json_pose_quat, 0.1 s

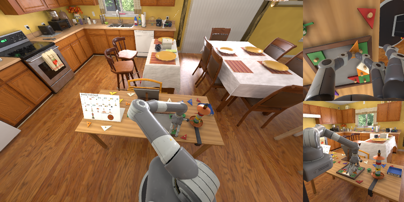R 519 -16 79, -6 0 -100, -97 23 6, 7, tips 0 -16 176, 30 95 176, 0 14 178, -30 94 177. Base. Camera 18 165 993, 66 7 -75, 11 -99 0
{"arm": {"position": [0.519, -0.016, 0.079], "rotation": [0.023, 0.622, -0.783, -0.019], "gripper": 0.007, "thumb": [0.000, -0.016, 0.176], "index": [0.030, 0.095, 0.176], "middle": [0.000, 0.014, 0.178], "ring": [-0.030, 0.094, 0.177]}, "base": [0.000, 0.000, 0.000]}

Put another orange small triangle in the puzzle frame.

{"arm": {"position": [0.537, 0.002, 0.076], "rotation": [0.021, 0.619, -0.785, -0.022], "gripper": 0.000, "thumb": [0.000, -0.005, 0.172], "middle": [0.000, -0.003, 0.171], "ring": [-0.030, 0.095, 0.177]}}
